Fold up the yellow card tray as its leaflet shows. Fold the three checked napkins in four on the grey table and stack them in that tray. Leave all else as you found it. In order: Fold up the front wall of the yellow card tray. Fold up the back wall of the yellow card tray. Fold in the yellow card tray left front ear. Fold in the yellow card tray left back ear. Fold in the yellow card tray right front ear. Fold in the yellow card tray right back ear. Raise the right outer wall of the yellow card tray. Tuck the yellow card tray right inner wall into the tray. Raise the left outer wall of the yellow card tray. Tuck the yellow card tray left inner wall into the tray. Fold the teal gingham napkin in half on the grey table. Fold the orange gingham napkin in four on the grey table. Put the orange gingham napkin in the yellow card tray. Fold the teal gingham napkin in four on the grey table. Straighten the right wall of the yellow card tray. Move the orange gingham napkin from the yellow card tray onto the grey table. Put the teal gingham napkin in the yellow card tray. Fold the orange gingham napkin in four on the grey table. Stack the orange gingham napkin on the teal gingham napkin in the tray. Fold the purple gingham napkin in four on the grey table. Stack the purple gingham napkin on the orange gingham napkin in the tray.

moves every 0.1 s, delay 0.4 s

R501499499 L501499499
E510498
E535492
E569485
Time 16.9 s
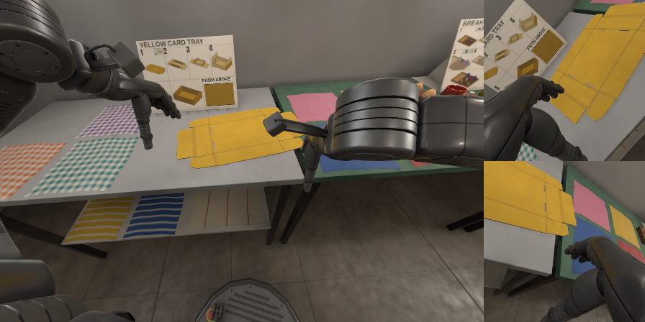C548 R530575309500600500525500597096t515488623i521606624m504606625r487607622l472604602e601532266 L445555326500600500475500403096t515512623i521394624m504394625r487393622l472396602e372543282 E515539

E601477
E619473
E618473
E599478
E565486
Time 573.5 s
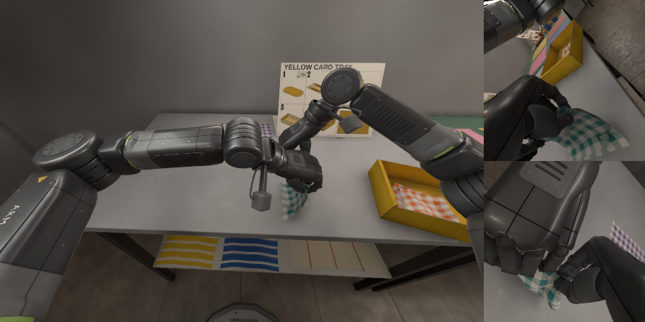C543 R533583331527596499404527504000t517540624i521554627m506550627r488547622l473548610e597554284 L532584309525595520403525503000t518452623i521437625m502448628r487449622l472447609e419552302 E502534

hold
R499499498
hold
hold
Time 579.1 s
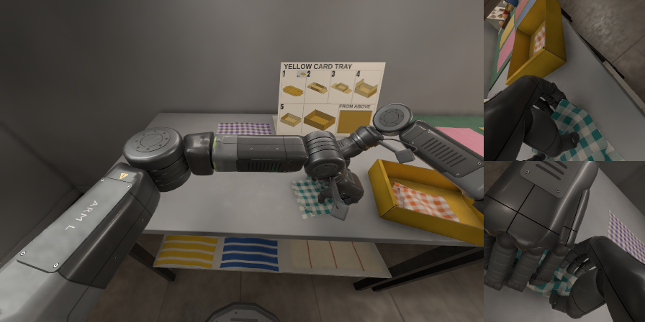C543 R559599332500600500400500504041t515519624i521575625m504574625r488574622l472576609e614564266 L557600311500598520400500503041t515481624i521426625m504425625r487425621l472423609e455551302 E502534

R497499499 L497499499
hold
hold
R499498499
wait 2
R499496499 L499492499
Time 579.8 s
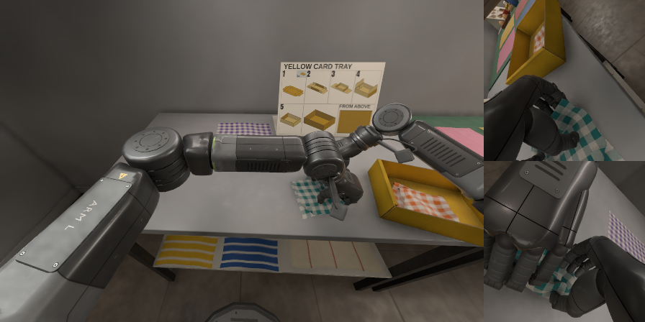C543 R558599332500600500400500504040t515520624i521574626m504575625r488574622l472576609e614564266 L557600311500598520400500503040t515481625i521426625m504426625r487425621l472423609e454551302 E502534

R499493499 L498486499
R498489499 L497477499501500500500
R498487499 L495474498e498484499
R498485499 L487475497500499500500
R498484500 L477481496500497500500
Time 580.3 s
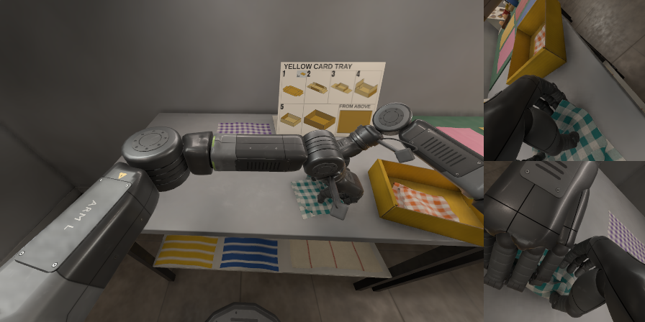C543 R558598332500600500400500504040t515520624i521574626m504575625r488574622l472576609e614564266 L557598311500598520400500503040t515481625i521426625m504426625r487425621l472423609e455550302 E502534

R496485501 L469488496499496500500
R494485502 L467492495499496500500
R493486503500501500500 L466495495499496500500
R492487504500503500500 L466496495500496500500e469494500
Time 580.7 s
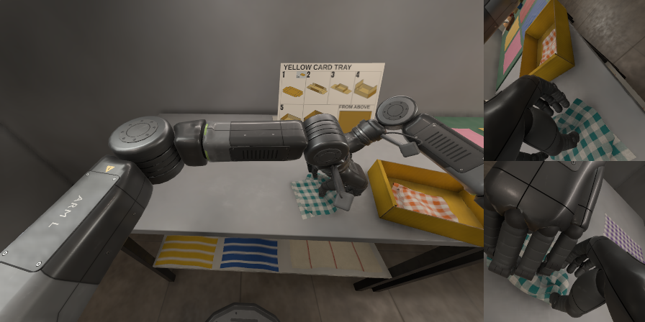C543 R558593332500600500400500504040t515520624i521574626m504575625r488574622l472576609e614562267 L553590311500598521400499502040t515481625i521426625m504426625r487425621l472423609e452545303 E502534

R491488506500503500500 L466496495499496500500
R489489506500503500500 L465496495499496500500
R489491506500503500500 L466496495499496500500
R489491507500503500500 L466496495499496500500
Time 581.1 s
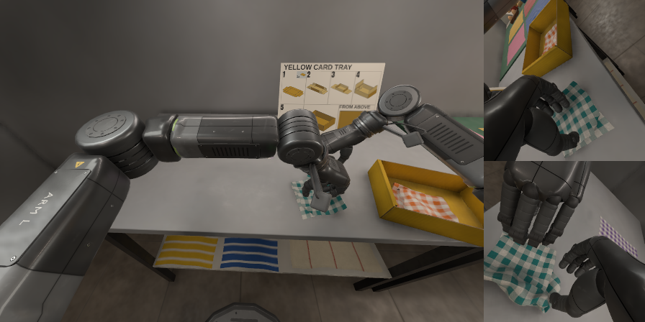C543 R556588334500600500400500505040t515520624i521574626m504575625r488574622l472576609e612560269 L541587309499598520400500497040t515481625i521426625m504426625r487425621l472423609e441543304 E502534

R490491507500502500500 L468496495499496501500
R490492505500502500500 L471496495499497501500
R492493504 L476496496499498500500
R494494503500502500500 L482497497500498500500e483496495
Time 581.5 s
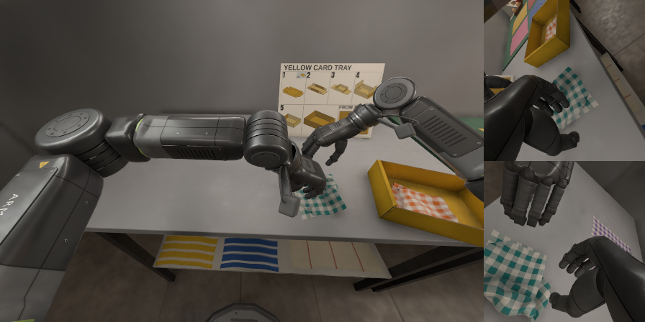C543 R553585337500600500400500509040t515520624i521574626m504575625r488574622l472576609e610559272 L527586307499598519400500491040t515481625i521426625m504426625r487425621l472423609e427542303 E502534

L490499498
L496499498
hold
hold
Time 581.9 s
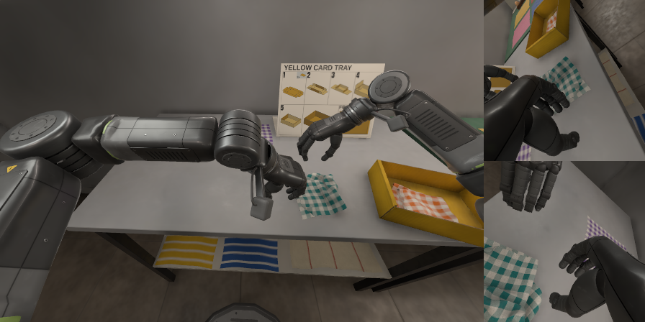C543 R550582339500600500401500511040t515520624i521574626m504575625r488574622l472576609e608558275 L518585306498598518401500487040t515481625i521426625m504426625r487425621l472423609e417542301 E502534

hold
L502499500499498500500
L506500500497495501500
L511502500496491501500
L513503500496489502500
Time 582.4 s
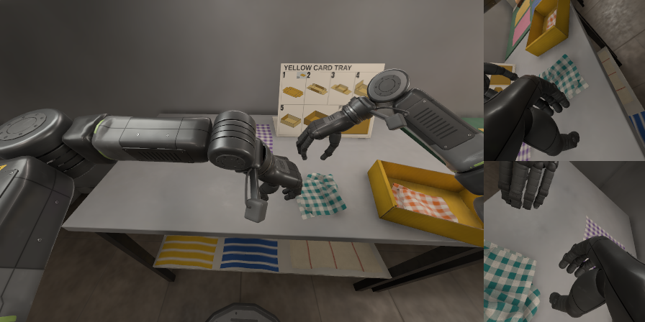C543 R549582339500600500401500513040t515520624i521574626m504575625r488574622l472576609e607557276 L515585306497598518401500486040t515481625i521426625m504426625r487425621l472423609e414541300 E502534

L516503500496487502500
L517503501495486502500
L518503500494486502500
L517503500494486502500
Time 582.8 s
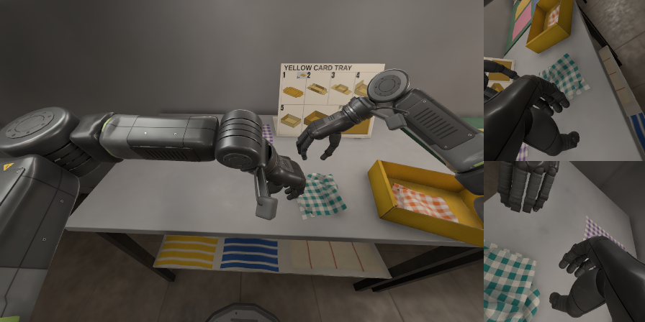C543 R549582339500600500401500513040t515520624i521574626m504575625r488574622l472576609e607557276 L518585306495599514402498480040t515481625i521426625m504426625r487425621l472423609e418540301 E502534

L517503500495486502500
L517504501495486502500
L517504501495486502500
L517504500495486502500
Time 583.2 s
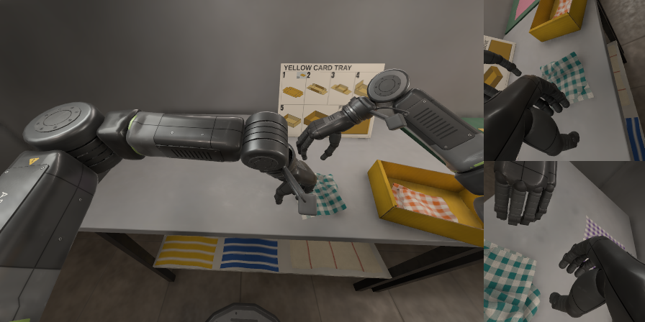C543 R549582339500600500401500513040t515520624i521574626m504575625r488574622l472576609e607557276 L524587306490599505408493462040t515481625i521426625m504426625r487425621l472423609e428539303 E502534

L516506500496489501500
L516509501497492501500
L515512501e518504499
L513514501500498500500
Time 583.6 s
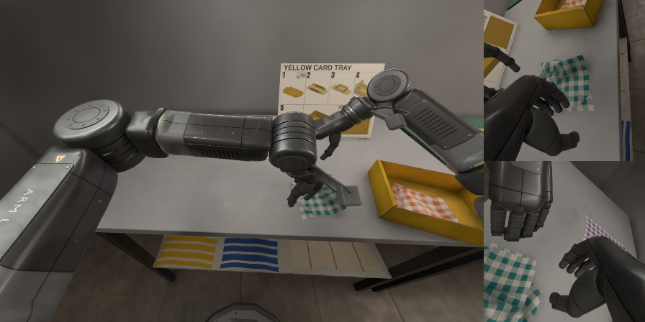C543 R549582339500600500401500513040t515520624i521574626m504575625r488574622l472576609e607557276 L531589306487599495417486446040t515481625i521426625m504426625r487425621l472423609e438538303 E502534

L509516500
L506516499
L502513499
L500510499
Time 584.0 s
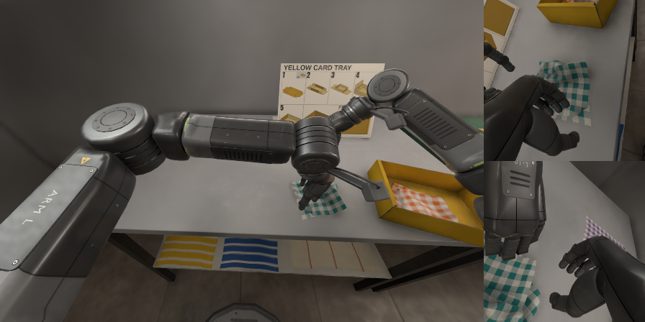C543 R549581339500600500401500513040t515520624i521574626m504575625r488574622l472576609e607557276 L538593306486598489424482437040t515481625i521426625m504426625r487425621l472423609e447539303 E502534

L498505498
L496502496
L494499495
L493499494
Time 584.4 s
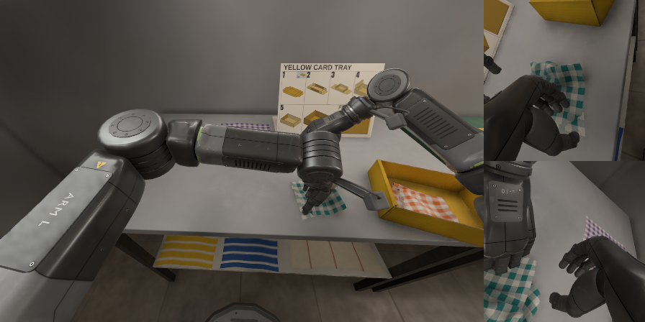C543 R549581339500600500401500513040t515520624i521574626m504575625r488574622l472576609e607557276 L541599307486598489425482437040t515481625i521426625m504426625r487425621l472423609e450542303 E502534

L492498493
L491498492
L491498492
L492499492
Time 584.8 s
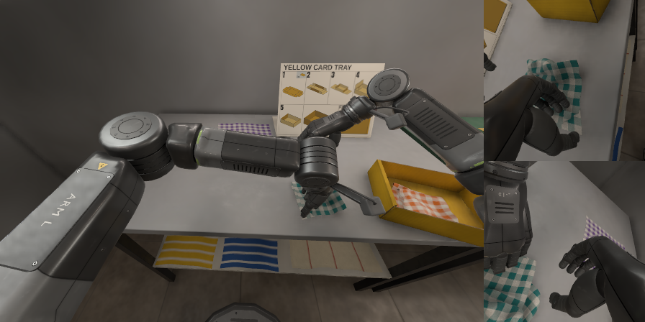C543 R549581339500600500401500513040t515520624i521574626m504575625r488574622l472576609e607557276 L540601306486598489425482437040t515481625i521426625m504426625r487425621l472423609e449543303 E502534

L492498492
L493498492
L494498493
L496498495
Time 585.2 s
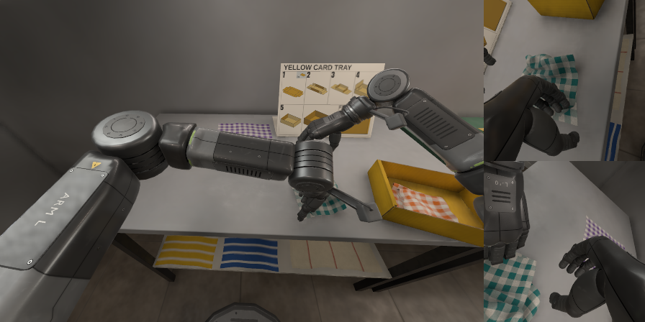C543 R549581339500600500401500513040t515520624i521574626m504575625r488574622l472576609e607557276 L538601303486598489425482437040t515481625i521426625m504426625r487425621l472423609e447543303 E502534

L497498497
hold
hold
hold
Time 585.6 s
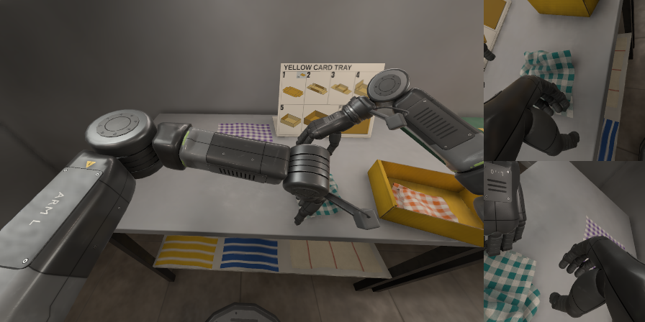C543 R549581339500600500401500513040t515520624i521574626m504575625r488574622l472576609e607557276 L535601300486598489425482437040t515481625i521426625m504426625r487425621l472423609e445542303 E502534

L500501500
L502503501
L502504501
L501503501
L499502499
L499502499
